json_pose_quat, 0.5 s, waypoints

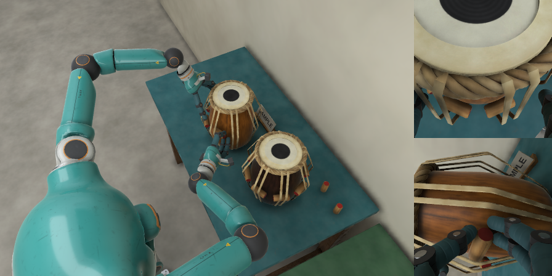R 544 204 925, 78 60 -17, 3 -31 -95, 14, tips 0 -16 146, 12 13 145, -12 18 147. L 570 349 970, 36 -41 -84, -76 -66 0, 126, tips 0 75 146, 12 -74 147, -12 -74 147. Base. Camera 204 -412 1919, 23 53 -81, 87 -49 -7
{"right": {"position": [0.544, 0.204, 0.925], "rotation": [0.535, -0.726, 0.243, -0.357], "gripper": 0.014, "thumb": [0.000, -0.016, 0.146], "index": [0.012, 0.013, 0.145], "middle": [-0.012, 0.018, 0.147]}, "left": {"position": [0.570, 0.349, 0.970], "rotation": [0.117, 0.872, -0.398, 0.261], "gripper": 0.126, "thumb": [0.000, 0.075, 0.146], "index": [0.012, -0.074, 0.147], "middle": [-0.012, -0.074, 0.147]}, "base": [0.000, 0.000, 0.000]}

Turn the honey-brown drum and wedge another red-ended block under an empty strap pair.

{"right": {"position": [0.542, 0.224, 0.918], "rotation": [0.553, -0.738, 0.204, -0.329], "gripper": 0.000, "thumb": [0.000, -0.011, 0.144], "index": [0.012, 0.013, 0.146], "middle": [-0.012, 0.012, 0.145]}}
